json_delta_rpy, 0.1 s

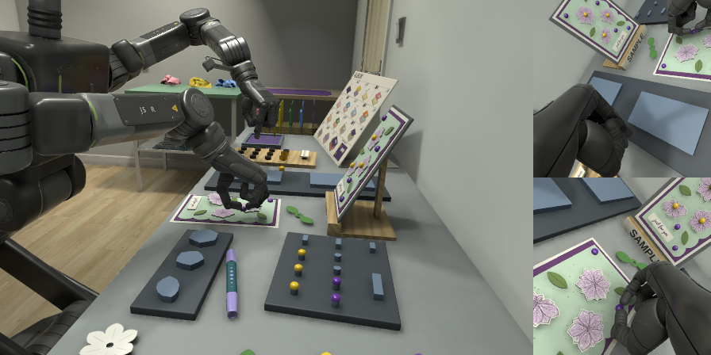R 520 -135 18, 0 0 -100, 94 35 0, 1, tips 17 35 106, 18 56 108, 7 45 63, -10 43 56, -22 42 51. L 503 138 112, 0 -1 -100, -82 57 0, 0, tips 21 -44 80, 18 -46 124, 7 -44 75, -10 -40 66, -22 -39 60. Base. Camera 644 -815 325, -11 94 -32, 99 13 3

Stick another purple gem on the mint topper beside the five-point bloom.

{"right": {"position": {"x": 0.1, "y": -0.3, "z": -4.1}, "grip": 0.00}}
